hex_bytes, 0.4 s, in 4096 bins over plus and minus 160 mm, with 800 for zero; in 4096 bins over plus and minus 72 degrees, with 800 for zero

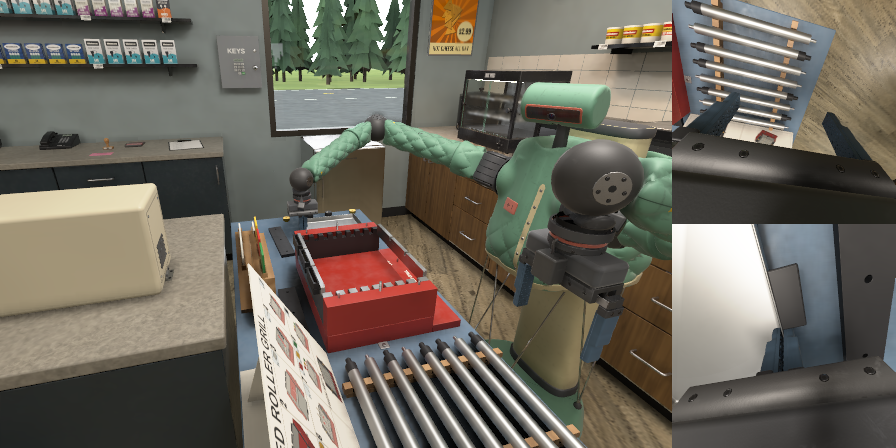R -128 596 1307, 0 100 0, -96 0 -27, 3. L 303 330 415, 0 100 0, 28 0 -96, 110. Base. Camera 613, 0 40 92, 100 0 0

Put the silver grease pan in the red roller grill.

7FD80462080580A801FFF8027FE7FE800800800000800800800
